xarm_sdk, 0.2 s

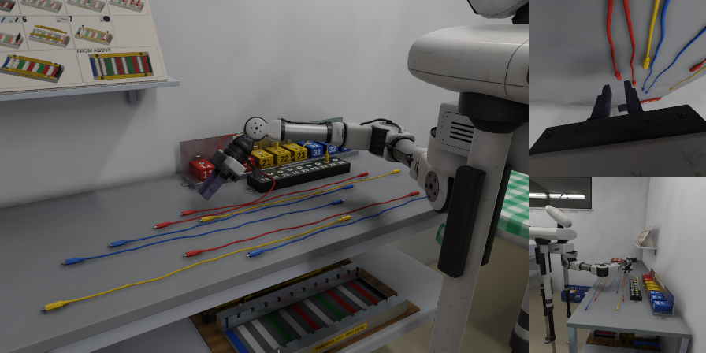R 777 309 55, 4 71 -71, -100 6 0, 24. Base. Camera -209 723 511, 79 -49 -36, -52 -85 0
arm.set_servo_cartesian([776.6, 309.0, 54.6, 179.7, 45.1, -93.6])
arm.set_gripper_position(183)
base.move(0.0, 0.0, 0.0)

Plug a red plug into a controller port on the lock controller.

arm.set_servo_cartesian([777.5, 326.7, 46.2, 179.7, 45.1, -93.1])
